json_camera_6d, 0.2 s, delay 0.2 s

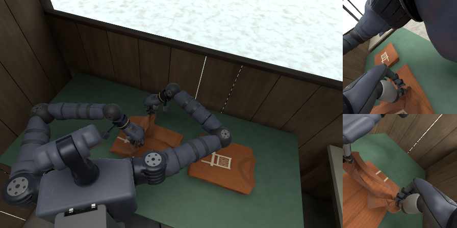R -109 -6 1125, -7 60 80, -97 -21 7, 0, tips 14 44 124, 22 52 126, 2 51 125, -13 47 121, -28 49 110. L -174 152 1002, -8 60 79, -94 -30 14, 0, tips 16 -37 125, 22 -51 126, 9 -52 125, -12 -47 121, -28 -49 109. Base. Camera 1078, 7 -60 -80
{"right": {"position": [-0.109, -0.006, 1.125], "rotation": [-0.213, 0.776, -0.594, -0.975, -0.211, 0.074], "gripper": 0.000, "thumb": [0.014, 0.044, 0.124], "index": [0.022, 0.052, 0.126], "middle": [0.002, 0.051, 0.125], "ring": [-0.013, 0.047, 0.121], "little": [-0.028, 0.049, 0.110]}, "left": {"position": [-0.174, 0.152, 1.002], "rotation": [-0.328, 0.736, -0.593, -0.942, -0.305, 0.142], "gripper": 0.000, "thumb": [0.016, -0.037, 0.125], "index": [0.022, -0.051, 0.126], "middle": [0.009, -0.052, 0.125], "ring": [-0.012, -0.047, 0.121], "little": [-0.028, -0.049, 0.109]}, "base": [0.000, 0.000, 0.000]}

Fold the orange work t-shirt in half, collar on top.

{"right": {"position": [-0.078, 0.025, 1.147], "rotation": [-0.180, 0.782, -0.596, -0.981, -0.186, 0.053], "gripper": 0.001, "thumb": [0.022, 0.086, 0.097], "index": [0.018, 0.025, 0.112], "middle": [0.005, 0.039, 0.119], "ring": [-0.013, 0.047, 0.121], "little": [-0.028, 0.049, 0.110]}, "left": {"position": [-0.142, 0.184, 1.024], "rotation": [-0.329, 0.740, -0.586, -0.942, -0.303, 0.145], "gripper": 0.000, "thumb": [0.021, -0.082, 0.097], "index": [0.018, -0.025, 0.112], "middle": [0.005, -0.039, 0.118], "ring": [-0.012, -0.048, 0.121], "little": [-0.028, -0.050, 0.109]}, "base": [0.000, 0.000, 0.000]}
